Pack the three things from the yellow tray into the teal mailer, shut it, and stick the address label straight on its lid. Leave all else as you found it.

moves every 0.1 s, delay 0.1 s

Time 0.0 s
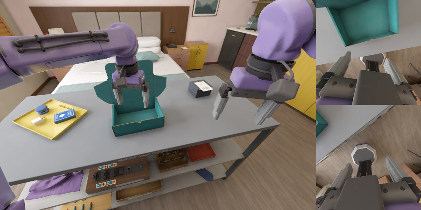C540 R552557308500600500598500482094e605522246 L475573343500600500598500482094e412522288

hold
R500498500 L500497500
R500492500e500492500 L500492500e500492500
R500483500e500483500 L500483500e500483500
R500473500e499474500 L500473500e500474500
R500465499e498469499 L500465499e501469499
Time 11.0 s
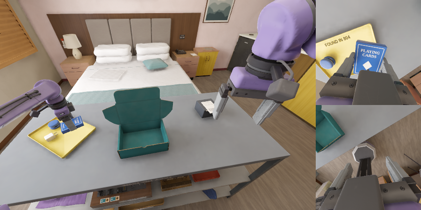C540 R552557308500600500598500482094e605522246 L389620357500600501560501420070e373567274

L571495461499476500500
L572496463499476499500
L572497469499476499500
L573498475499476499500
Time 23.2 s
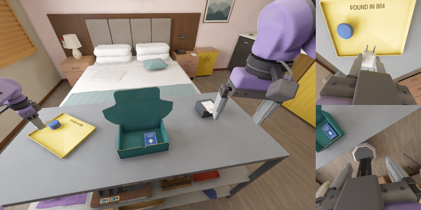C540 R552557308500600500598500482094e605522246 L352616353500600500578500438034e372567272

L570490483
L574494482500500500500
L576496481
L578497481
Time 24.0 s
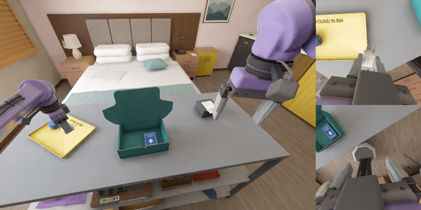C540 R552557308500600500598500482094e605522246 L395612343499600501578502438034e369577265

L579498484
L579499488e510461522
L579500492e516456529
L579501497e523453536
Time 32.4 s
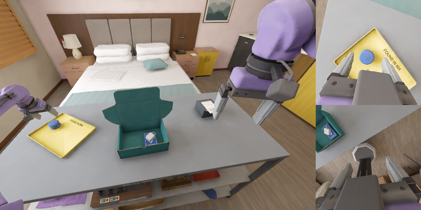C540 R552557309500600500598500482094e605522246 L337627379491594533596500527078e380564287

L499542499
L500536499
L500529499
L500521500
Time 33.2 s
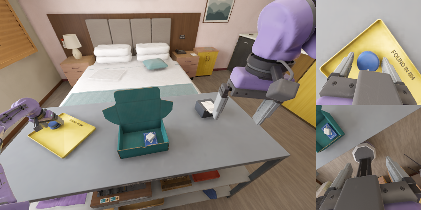C540 R552557308500600500598500482094e605522246 L337644379491594533596500527078e381571290

L500500500500500500497
hold
L500500500500500500497
hold
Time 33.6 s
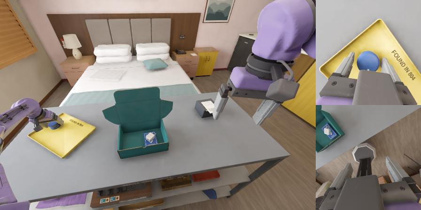C540 R552557308500600500598500482094e605522246 L337644379491594533596500527072e381571290

L500500500500500500497
hold
L500500500500500500497
hold
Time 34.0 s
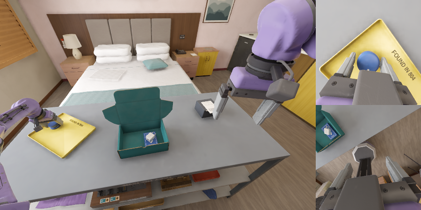C540 R552557308500600500598500482094e605522246 L337644379491594533596500527066e381571290

L501500500500500500497
hold
L500500499500500500497
hold
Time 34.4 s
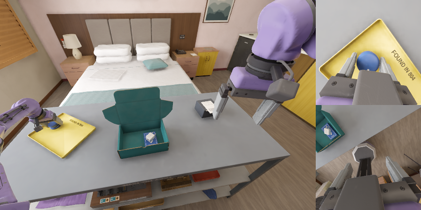C540 R552557308500600500598500482094e605522246 L337644379491594533596500527060e381571290

L500499500500500500497
L500499500
L500499500500500500497
hold
hold
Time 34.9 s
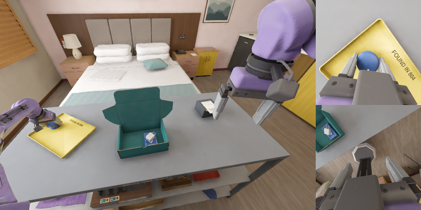C540 R552557308500600500598500482094e605522246 L337644379491594533596500527057e381571290

hold
L500494500
L500485500e496498495
L500470500e495492491
L501456499
L504447498500499500500
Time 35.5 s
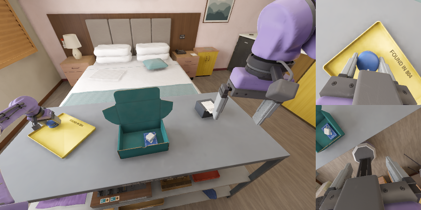C540 R552557308500600500598500482094e605522246 L337639379491594533596500527057e381570289

L510445496
L519452491500497500500
L530460487500495500500
L543473481500493500500
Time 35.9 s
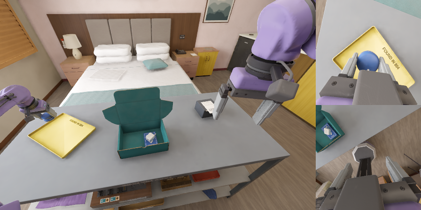C540 R552558308500600500598500482094e605522246 L340624377490594533596500528057e378565283

L555483477500491500500
L564491474500490500500
L569494473500490500500
L571495472500489500500
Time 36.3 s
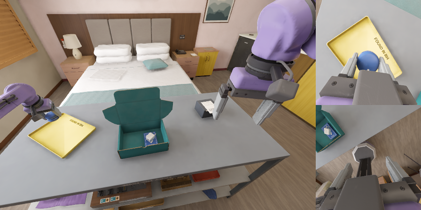C540 R552557309500600500598500482094e605522246 L355618371487594532593500537057e371568271

L571496472500489500500
L571496471500489500500e496519488
L570497470500489500500e498509492
L570498469499489500500e500501497
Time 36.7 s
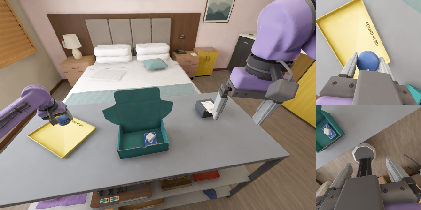C540 R552557308500600500598500482094e605522246 L376617362483594531588500547057e369579265

L570498469499488500500
L571498469499489499500
L571499470499489499500
L571499472499489499500
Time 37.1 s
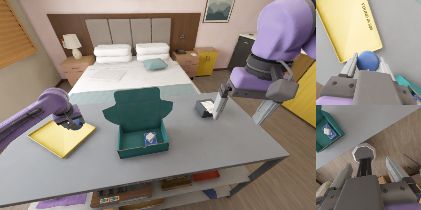C540 R552557308500600500598500482094e605522246 L397616353480594529582500558057e369578264

L571500475499489499500
L572501480499489499500
L573502485499489499500
L573503492499489499500
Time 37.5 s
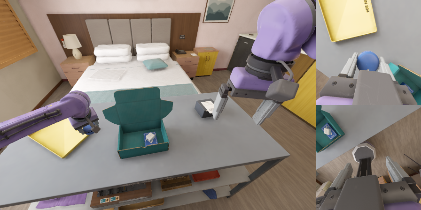C540 R552557308500600500598500482094e605522246 L418615347477594526575500567057e372567271

L574504498499489500500
L574504504499489499500e561444552
L575505509499489499500e568454551
L574505511499489499500e570467547
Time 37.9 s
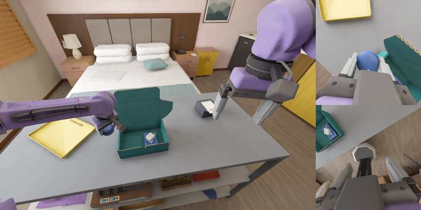C540 R552557308500600500598500482094e605522246 L440615346473593523566500575057e385547285

L571506512499490499500e568476541
L559505510500492498500e557485531
L544504507500494498500e542492522
L527503503
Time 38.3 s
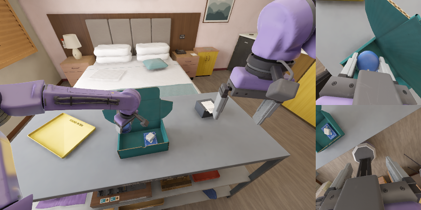C540 R552557308500600500598500482094e604522246 L459616350471594520558501581057e405537298

L514502501
hold
hold
hold
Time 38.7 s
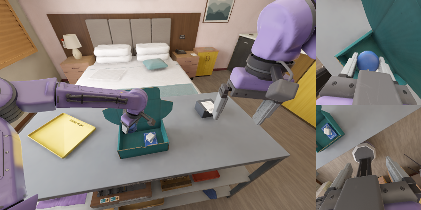C540 R552557308500600500598500482094e605522246 L464617351472594519556500583057e411537301

hold
L500505500
L500511500
L500523500
L500533500e504514511
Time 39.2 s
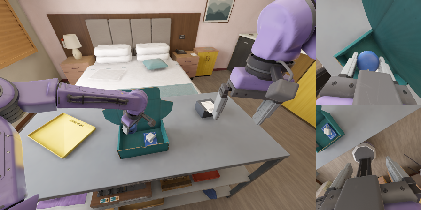C540 R552557309500600500598500482094e605522246 L464619351472594519556500583057e411537301

L500543500e505519514
L500548500e506521515
L500546499e507521514
L500541499e507519513
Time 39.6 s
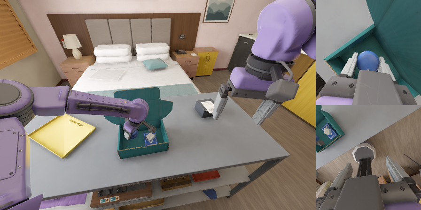C540 R552557308500600500598500482094e605522246 L464631351472594519556500583057e413542305

L500533499
L500526499
L500518500
L500512500500500500512
